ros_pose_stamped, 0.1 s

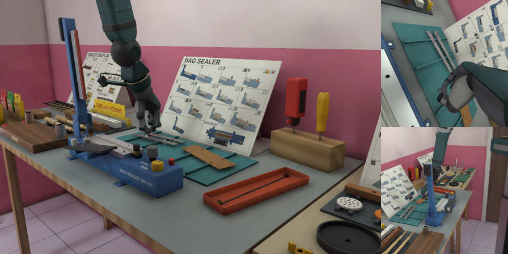R 397 -392 874, -31 -2 -95, 84 -48 -26, 0, tips 18 39 105, 19 53 108, 7 44 69. Base. Camera -499 -459 1138, 96 -5 -26, -6 -100 -1
pose: {position: {x: 0.3968, y: -0.3923, z: 0.8741}, orientation: {x: -0.849, y: -0.505, z: 0.137, w: 0.071}}
gripper: {position: 0.0000}
thumb: {thumb_x: 0.0182, thumb_y: 0.0393, thumb_z: 0.1053}
index: {index_x: 0.0189, index_y: 0.0528, index_z: 0.1081}
middle: {middle_x: 0.0065, middle_y: 0.0436, middle_z: 0.0686}
base: {forward: 0.0000, left: 0.0000, turn_left: 0.000}

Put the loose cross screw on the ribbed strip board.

pose: {position: {x: 0.4096, y: -0.4219, z: 0.8603}, orientation: {x: -0.806, y: -0.558, z: 0.175, w: 0.097}}
thumb: {thumb_x: 0.0185, thumb_y: 0.0410, thumb_z: 0.1044}
index: {index_x: 0.0187, index_y: 0.0509, index_z: 0.1068}
middle: {middle_x: 0.0064, middle_y: 0.0436, middle_z: 0.0689}
